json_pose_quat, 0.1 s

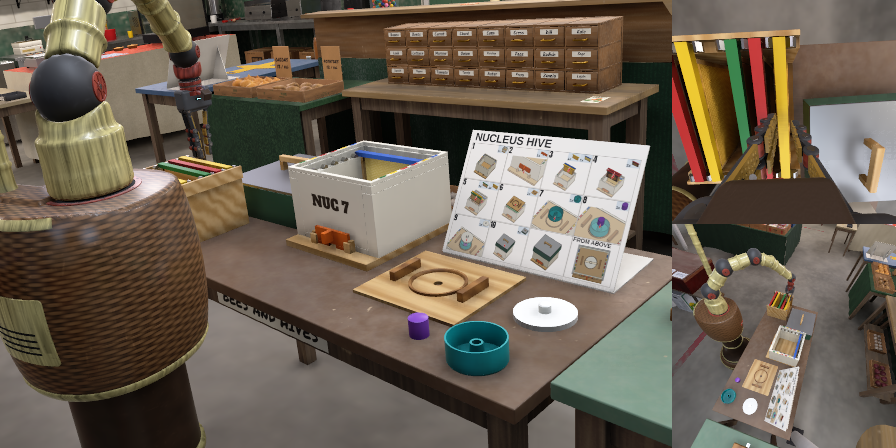R 679 337 217, 0 0 -100, 97 -26 0, 23. Base. Camera -771 -1105 676, 77 54 -35, 53 -84 -12
{"arm": {"position": [0.679, 0.337, 0.217], "rotation": [0.000, -0.794, -0.608, 0.000], "gripper": 0.023}, "base": [0.000, 0.000, 0.000]}

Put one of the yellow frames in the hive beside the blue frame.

{"arm": {"position": [0.678, 0.338, 0.210], "rotation": [0.000, -0.791, -0.612, 0.000], "gripper": 0.024}}
